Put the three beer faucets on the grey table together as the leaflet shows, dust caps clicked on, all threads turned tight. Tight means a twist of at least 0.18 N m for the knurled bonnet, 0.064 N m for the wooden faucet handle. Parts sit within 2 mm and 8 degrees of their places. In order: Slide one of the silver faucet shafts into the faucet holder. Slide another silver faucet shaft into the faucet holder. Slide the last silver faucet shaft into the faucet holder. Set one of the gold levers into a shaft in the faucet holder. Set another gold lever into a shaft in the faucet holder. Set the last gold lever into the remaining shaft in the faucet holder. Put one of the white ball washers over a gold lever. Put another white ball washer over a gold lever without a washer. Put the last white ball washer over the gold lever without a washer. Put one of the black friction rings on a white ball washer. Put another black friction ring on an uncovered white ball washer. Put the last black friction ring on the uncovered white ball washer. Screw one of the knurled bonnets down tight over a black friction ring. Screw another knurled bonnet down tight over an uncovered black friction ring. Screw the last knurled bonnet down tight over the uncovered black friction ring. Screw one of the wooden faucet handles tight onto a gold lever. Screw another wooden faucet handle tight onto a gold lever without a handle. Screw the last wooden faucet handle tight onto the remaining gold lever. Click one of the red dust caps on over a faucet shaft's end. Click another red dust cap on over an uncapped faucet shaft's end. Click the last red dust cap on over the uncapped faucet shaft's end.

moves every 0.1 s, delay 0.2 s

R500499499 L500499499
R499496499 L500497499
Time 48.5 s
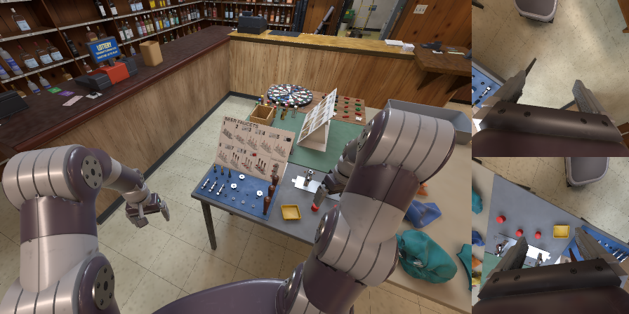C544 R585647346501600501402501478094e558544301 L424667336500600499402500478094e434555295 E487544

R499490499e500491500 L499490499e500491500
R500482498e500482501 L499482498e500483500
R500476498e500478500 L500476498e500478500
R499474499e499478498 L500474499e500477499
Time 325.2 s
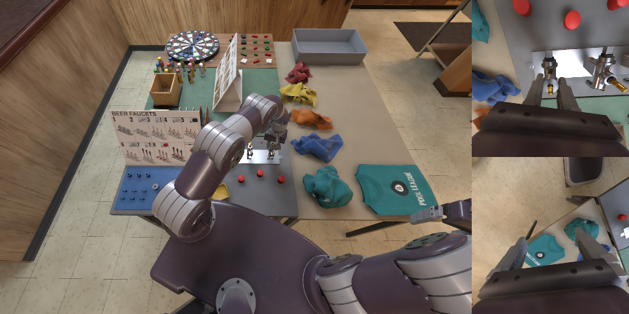C560 R639641273501600500410501543094e590538253 L545704380500600500407500536029e515598339 E525560

L498499499501555501500
L498499499501556501500
L498499499501556501500
L498499499501556501500
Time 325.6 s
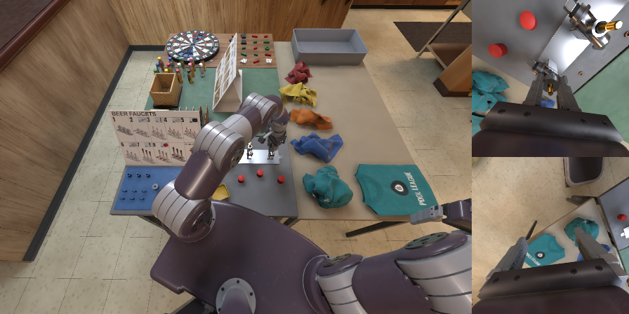C560 R639641273501600500410501543094e590538253 L545704380501600500466500594029e514598340 E525560

L498499499501556501500
L498499499501555501500
L499499499501556501500
L499499499501557500500
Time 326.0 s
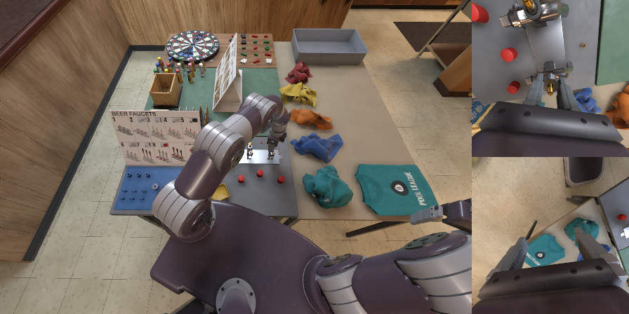C560 R639641273501600500410501543094e590538253 L545704380500600500549500587029e514598340 E525560

L499499499501556500500
Re501501502 L498499499501555500500e498504498
L498499499500554500500
L498499499500545501500
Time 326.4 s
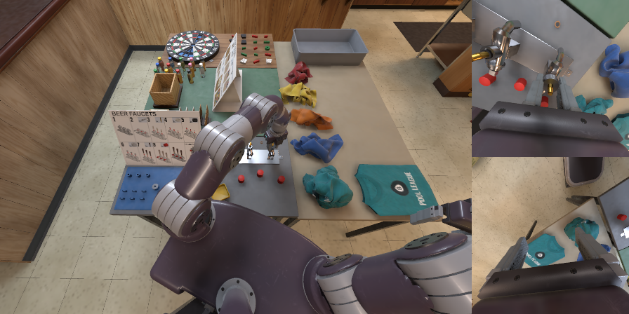C560 R639641273501600500410501543094e590538253 L545704380500600500598500520029e515598339 E525560

L499499499501533501510
L499499499501518500508
L499499499500503500500
L498499500500477500500
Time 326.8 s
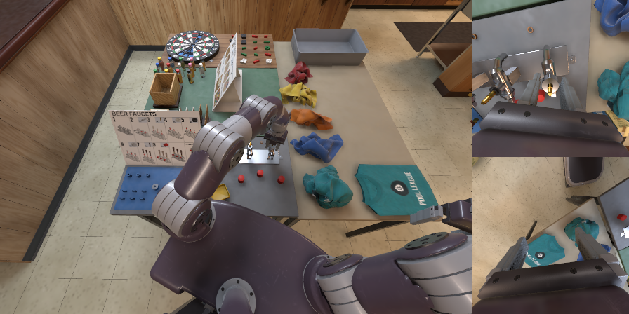C560 R639641273501600500410501543094e590538253 L545704380500600501592500461039e514599339 E525560

L498500500500455499500
L499500500500446499500
L499499499499444499500
L499498499499444499500
